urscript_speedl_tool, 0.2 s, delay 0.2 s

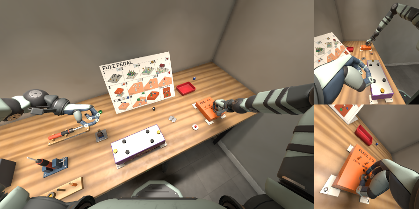R 354 599 421, 1 100 0, -9 0 100, 14, tips 15 21 90, 14 58 92, 5 37 60, -8 34 54. L -242 414 226, 51 66 -56, -75 1 -66, 0, tips 14 -34 90, 16 -42 92, 5 -37 56, -8 -35 50. Base. Head 0 52. Camera 646, 0 79 62, 100 0 0

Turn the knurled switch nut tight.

speedl(in_tool([0.000, -0.003, 0.009, 0.00, 0.00, 0.00]), a=5) # right
rq_move(208) # right
set_thumb([0.000, 0.000, 0.000]) # right
set_index([0.000, 0.000, 0.000]) # right
set_middle([0.000, 0.000, 0.000]) # right
set_ring([0.000, 0.000, 0.000]) # right
speedl(in_tool([0.000, 0.000, 0.000, 0.00, 0.00, 0.00]), a=5) # left
rq_move(255) # left
set_thumb([0.000, 0.000, 0.000]) # left
set_index([0.000, 0.000, 0.000]) # left
set_middle([0.000, 0.000, 0.000]) # left
set_ring([0.000, 0.000, 0.000]) # left
set_base([0.000, 0.000, 0.00])
set_head([0.00, 0.00])
